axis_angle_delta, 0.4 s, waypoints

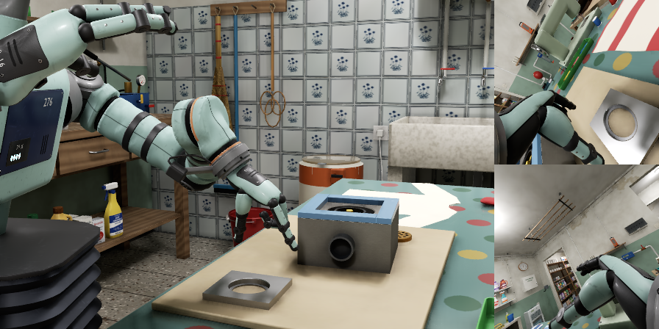R 423 -399 353, 47 88 -3, 81 -42 42, 81, tips 13 -10 103, 18 89 104, 3 90 105. L 527 -85 83, 10 14 -98, -90 44 -3, 59, tips 13 11 103, 13 -85 105, 6 -36 62. Camera 581 -894 326, -10 98 -16, 100 10 -1

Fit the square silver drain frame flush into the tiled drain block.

right position: 0.0 0.0 0.0; rotation: -0.99 -0.05 0.14 0.1
left position: -2.4 -2.8 -3.1; rotation: -0.30 0.28 0.91 8.8; gripper: 5.9; thumb: 0.0 -0.1 0.0; index: 0.0 -0.3 -0.1; middle: 0.0 0.0 0.0
